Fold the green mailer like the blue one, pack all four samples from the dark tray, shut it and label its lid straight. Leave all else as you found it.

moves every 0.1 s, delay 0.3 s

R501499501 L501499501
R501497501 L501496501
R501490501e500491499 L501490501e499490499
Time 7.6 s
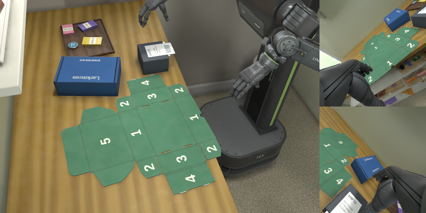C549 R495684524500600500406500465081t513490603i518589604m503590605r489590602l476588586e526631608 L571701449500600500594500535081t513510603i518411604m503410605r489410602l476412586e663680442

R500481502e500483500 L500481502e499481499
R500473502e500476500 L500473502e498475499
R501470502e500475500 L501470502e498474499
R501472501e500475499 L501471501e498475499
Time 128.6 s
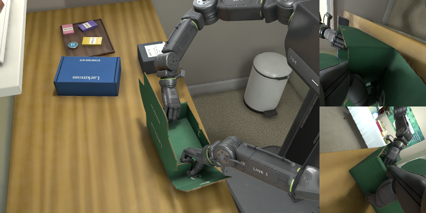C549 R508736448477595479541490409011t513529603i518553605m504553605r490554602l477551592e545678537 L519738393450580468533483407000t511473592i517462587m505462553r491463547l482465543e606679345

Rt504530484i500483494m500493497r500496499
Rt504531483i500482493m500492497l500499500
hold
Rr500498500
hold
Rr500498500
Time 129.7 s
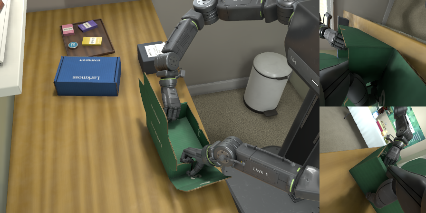C549 R508736448477595480541491409007t513531603i519550604m503550604r490550601l477550592e545678536 L519738393450580468533483407000t511473592i517462587m505462553r491463547l482465543e606679345

Lt500502500i500498501
Li500498501
Lt500503500i500497501
L500504499499500502500t501507499i498488502m500501504r500502502l500500502
Rm501496498 Lt502510499i498485503m500502506r500501503l500501503
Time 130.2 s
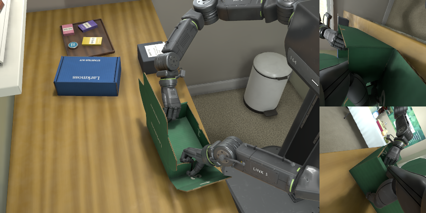C549 R508736448477595481541491409006t513531602i517550604m503550603r490549601l477550592e545678536 L519738393450580468533483407001t511475592i517461587m505462553r491463547l482465543e606679345

Lt503509499i498487503m500502506r500502505l501502505
Lt503506498m500500506r500501503l500501503
Lt503502499i499497501m500500502r500500502l500500502
Lt502500499m500500503r500500502l500500501
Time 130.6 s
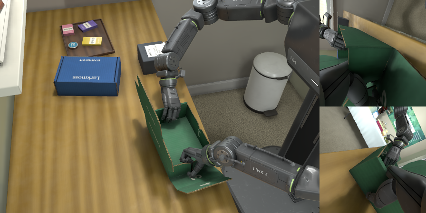C549 R508736448477595481541491409006t513531602i517550604m503550603r490549601l477550592e545678536 L519738393450580468533483407009t512480592i517454589m505462554r491464548l482465543e606679345

L504493500501498501500t501505499i499494500m500500503l501500501
L510474499504493498500l501500501
L513457499508489495500t499510500i499490499r500500502l500500501
Rt505528484i500487495m500496499 L513452500510487493500t500515506i498488503l500500501
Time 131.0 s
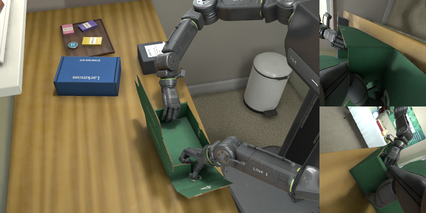C549 R508736448477595481541491409006t513531602i517550604m504550603r490549601l477550592e545678536 L519738393449580468533483407020t514486590i515444592m505463560r492465552l481467547e606679345

Rr500498499 L509456501511486491500t499513511i499484510m500500499l500500501
L504461501511486490500t496510513i499486512r500501501l500500501
Rm500495498 L501466501511486489500t498503508
L500469503511486489500t499498502
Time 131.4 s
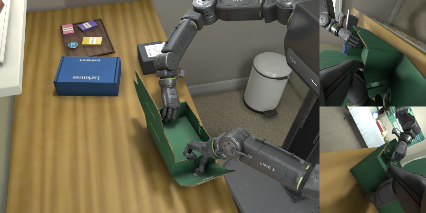C549 R507736448478595480541490409004t513534602i517550604m504550603r490549601l477550592e545678537 L522729392456584468541487410030t515492591i514436591m505463563r492466554l482467548e609675341

L499472504511486489500l501500501e492486502
L498476505511487489500e488487505
L497481506512487489500
L495487508512487489500
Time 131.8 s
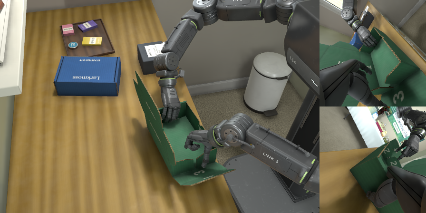C549 R507736448478595479541490410004t513533602i518550604m504550604r489549601l477550592e545678537 L525714393475594475557493418049t512503604i512420604m505463562r492466555l482467549e607669341

L496493508509489491500
hold
L500498502502497498500
hold
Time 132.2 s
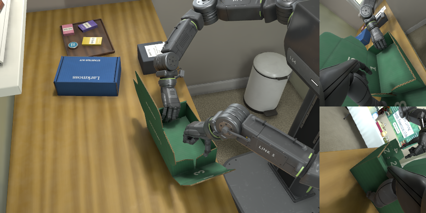C549 R507736448478595479541490410004t513533602i518550604m504550604r489549601l477550592e545678537 L524706396492599486569496428047t513501603i512420604m505463562r492466555l482467550e604666343

L500500499500500500500
hold
hold
hold
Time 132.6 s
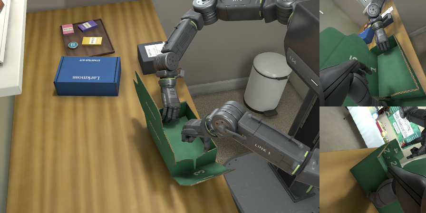C549 R507736448478595479541490410004t513533602i518550604m504550603r489549601l477550592e545678537 L524705397498600490573495432047t513501603i512420604m505463562r492467555l482467550e602665344

hold
L501500500
L502499500
hold
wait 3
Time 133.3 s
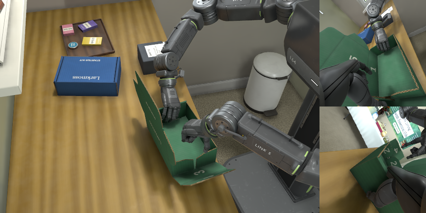C549 R507736448478595479541490410004t513533602i518550604m504550603r489549601l477550592e545678537 L524705397498599490573495432047t513501603i512420604m505463562r492467555l482467550e602665344

Lt500501500i501499500m500500503r500500501
Lt500504501i502496501m499499517r500502510l500501503
Lt500507501i504493501m498482536r498489534l500500521
Lt500508500i504493500m498454539r496467545l497481538
Lm499454526r497445536l493452535
Lm500466508r499457516l493446516
Li501498499m500482500r501471501l496464500
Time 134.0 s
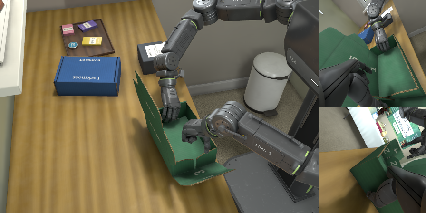C549 R507736448478595479541490410004t513533602i518550604m504550603r489549601l477550592e545678537 L524705397498599490573495432050t513503604i514417604m505464572r492468561l482468552e602665343

Lr501488498l500485494
Ll500494497
hold
Ll500498499
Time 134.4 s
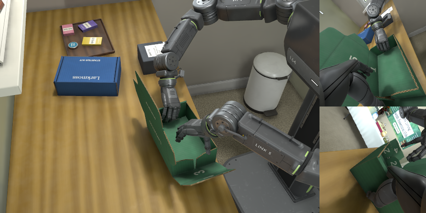C549 R507736448478595479541490410004t513533602i518550604m504550603r489549601l477550592e545678537 L524705397498599490573495432081t513510603i517415605m503415605r489417603l476418589e602665343

R501504499500500500500 L501499498501498500500t500493501i500501500m500503500r500503500l501503501
R501505499501500500500 L506495491503492501500t500491501i500503500m500505500r500505500l501503502
R501505499502500501500 L511491483505486502500i500502500
R502505499502500501500 L513490478506481502500i500499499m500505500r500504500
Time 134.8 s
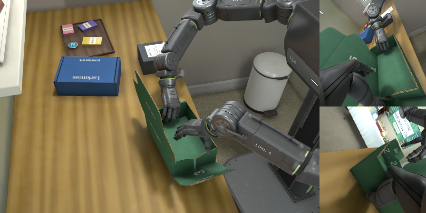C549 R507736448478595479541490410004t513533602i518550604m504550603r489549601l477550592e545678537 L524705397498599490573495432081t513510603i517415605m503410605r489410602l476413586e602665343

R502505499502500501500 L513491477507480502500m500505500r500504500l500501501
R501505499502500501500 L512493477507480502500r500504500l500502501
R501506499502500501500 L512494476507480501500t500497501i500494499m500501500l500503502
R501506499502500501500 L512496476507480501500t500488501i500499500m500501500
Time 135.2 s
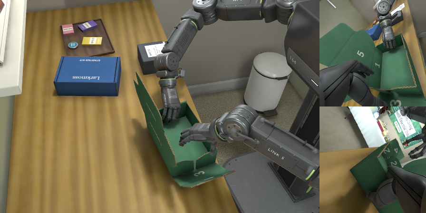C549 R507736448477595481541492409004t513533602i518550604m504550604r489549601l477550592e545678536 L527702391497600496584500446070t513501604i517421607m503416605r489416602l477416588e608665340

R501506499503500501500 L511497476507479502500t500501500i501498498
R501506500503500501500 L511498475507479502500i501500499
R501506500502500501500 L511499475507480502500i500499499
R501506500502500501500 L511499476507480502500e523498494
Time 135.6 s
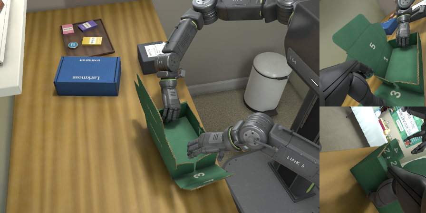C549 R507736448476596483541495409004t513534602i518550604m504550604r489549601l477550592e545677536 L531700384496600503594505466067t513498605i517417606m503419605r489419602l477419589e618665335

R501506500502500501500 L510500476507480502500t500501500i500497498e524497494
L510502475508480503500i500497498
L510505473508481504500i500497498
L509510473509482505500t500495501i500494499m500501500
